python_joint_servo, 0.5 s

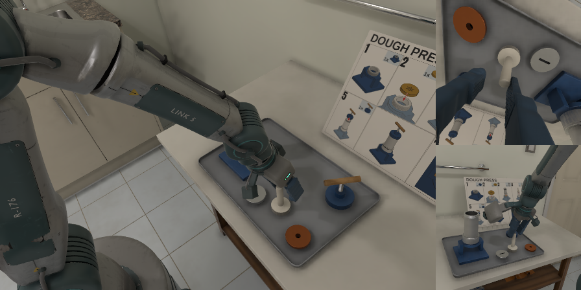R joints -16 11 131 18 19 -32, 468 155 89, 29 19 -94, -53 85 1, 37. Torso joints 35. Camera 354 -275 676, -1 72 -70, 97 -16 -18
arm.servo_j([-0.284, 0.191, 2.285, 0.322, 0.336, -0.561])
arm.gripper.move(0.037)
torso.move(0.035)

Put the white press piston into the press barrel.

arm.servo_j([-0.283, 0.195, 2.284, 0.327, 0.332, -0.567])
arm.gripper.move(0.000)
